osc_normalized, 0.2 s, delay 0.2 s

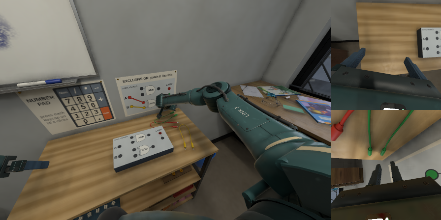R 698 -328 841, 51 -55 -67, 73 68 0, 26. L 431 296 960, 48 -13 -87, -27 -96 0, 110. Base. Camera 110 -34 1289, 75 -32 -58, -39 -92 0

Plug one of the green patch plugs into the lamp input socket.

[-0.066, -0.032, -0.007, 0.000, 0.000, 0.000, 0.52, 0.000, 0.000, 0.000, 0.000, 0.000, 0.000, -1.00, 0.000, 0.000, 0.000]
